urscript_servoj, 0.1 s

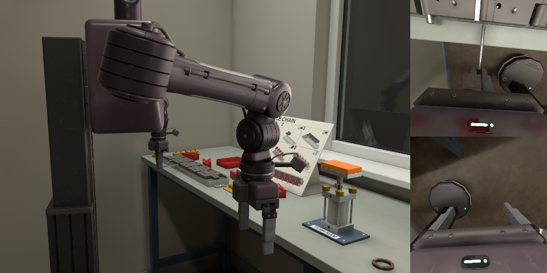R joints 106 98 -121 131 -80 -12 -61, 283 -368 139, -1 0 -100, 7 -100 0, 110. L joints 85 112 -121 90 -54 2 -95, 180 622 41, 0 0 -100, 29 -96 0, 10. Torso joints 792. Base. Camera 31 -1068 471, 20 96 -17, 98 -21 0
servoj([1.8433, 1.7039, -2.1145, 2.2816, -1.3902, -0.2020, -1.0721]) # right
rq_move(0) # right
servoj([1.4805, 1.9525, -2.1117, 1.5748, -0.9434, 0.0284, -1.6559]) # left
rq_move(231) # left
set_torso([0.792])
set_base([0.000, 0.000, 0.0000])

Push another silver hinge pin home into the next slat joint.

servoj([1.4826, 1.9405, -2.1109, 1.5660, -0.9470, 0.0319, -1.6425]) # left
rq_move(254) # left
